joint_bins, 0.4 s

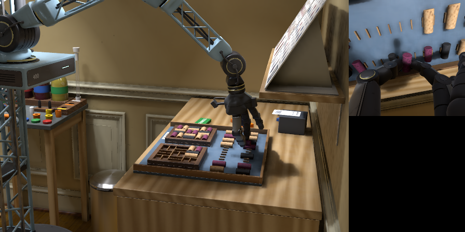R joints 4 60 18 76 -20 35 -62, 910 117 72, 18 8 -98, 14 99 11, 15, tips 0 -20 176, 30 114 166, 0 18 178, -30 112 167. Torso joints 602. Camera 1169 -1505 616, -30 92 -27, 95 31 1

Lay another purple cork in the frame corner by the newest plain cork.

121 98 89 183 163 93 227 1 128 128 128 128 131 126 128 128 128 128 128 128 128
